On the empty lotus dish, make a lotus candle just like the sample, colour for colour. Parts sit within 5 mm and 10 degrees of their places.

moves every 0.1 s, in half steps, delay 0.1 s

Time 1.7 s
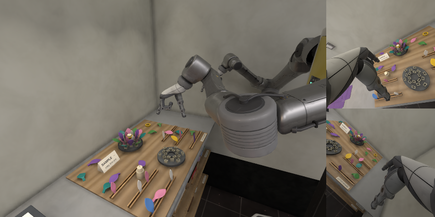C522 R582579525500600500404500527073t509490633i517612634m506547586r488543575e681575516 L508572419500600500596500473073t509510633i517389635m507453580r489457571e544537324

Rm500500495r501500497
L501498496
L492490483500498500500
L476476456501496498500
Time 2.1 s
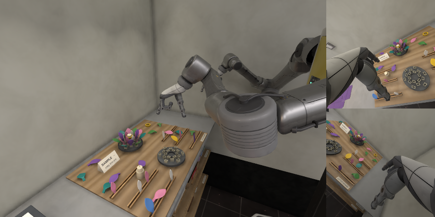C522 R582579525500600500404500527073t509490633i517612634m507547580r489543572e681575516 L507571419500600500596500473073t509510633i517389635m507453580r489457571e544536323

L458456418499494497500
L444436382501492496500
L439414352501490496500
L445400335499490497500
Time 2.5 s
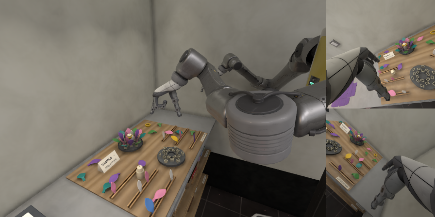C522 R582579525500600500404500527073t509490633i517612634m507547580r489543571e681575516 L498561400502600500598498478073t509510633i517389635m507453580r489457571e545529306

L458388331500490500500
L473384337500492500500
L489388352499494502500
L502402377498496503500
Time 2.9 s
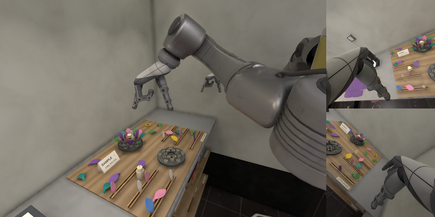C522 R582578525500600500404500527073t509490633i517612634m507547580r489543571e681575515 L490539366502600501599498484073t509510633i517389635m507453580r489457571e553515283

L507424409498498503500
L507452445
L504478476
hold
